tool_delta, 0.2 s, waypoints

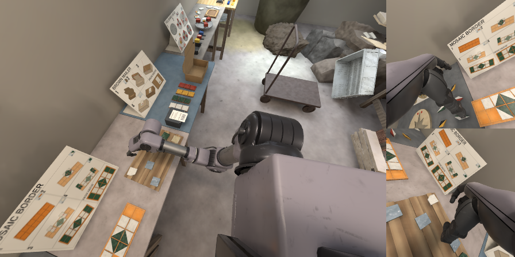R -278 716 247, -1 100 -1, -98 -1 -21, 32, tips 15 14 110, 24 79 111, 5 43 74, -11 40 66, -27 38 60. L -448 559 -246, 0 100 0, 98 0 -20, 72, tips 15 12 123, 26 -105 125, 5 -44 74, -11 -40 66, -27 -38 60. Base. Head -78 61. Camera 888, 0 88 48, 100 0 0

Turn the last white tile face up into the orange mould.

R500499500500500500499t500501500i500500500m500500500r500501499l500500499 L500501500500500500500t500500500i500501500m500500500r500500500l500500500 B504504480 E501500
